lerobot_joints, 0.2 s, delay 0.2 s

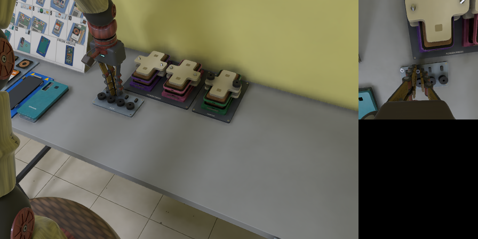R joints -28 32 21 90 0 37 25, 567 289 29, 0 -1 -100, 5 -100 0, 9. Torso joints 195. Base. Camera 23 -338 744, 56 39 -73, 56 -83 -2
{"j1.pos": -28.3, "j2.pos": 32.5, "j3.pos": 20.6, "j4.pos": 90.0, "j5.pos": -0.2, "j6.pos": 37.0, "j7.pos": 25.4, "grip.pos": 7, "t1.pos": 194.7, "forward.pos": 0.0, "left.pos": 0.0, "turn_left.pos": 0.0}

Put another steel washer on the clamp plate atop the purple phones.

{"j1.pos": -27.9, "j2.pos": 28.8, "j3.pos": 18.9, "j4.pos": 90.7, "j5.pos": -0.1, "j6.pos": 41.3, "j7.pos": 24.6, "grip.pos": 7, "t1.pos": 194.7, "forward.pos": 0.0, "left.pos": 0.0, "turn_left.pos": 0.0}
